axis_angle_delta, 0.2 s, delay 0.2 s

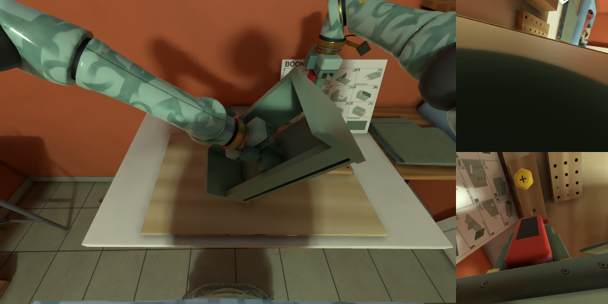R 655 -265 256, 1 -1 -100, -100 1 -1, 42. L 432 -121 211, 10 -79 -60, -8 -61 79, 15. Base. Head 0 50. Camera 149 0 557, 64 0 -77, 0 -100 0

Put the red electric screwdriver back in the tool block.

right position: -0.1 0.1 0.2; rotation: 0.30 -0.95 0.12 0.1; gripper: 3.2
left position: -0.1 1.2 -2.2; rotation: 0.96 -0.06 -0.27 17.1; gripper: 0.0
base: 0.0 0.0 0.0
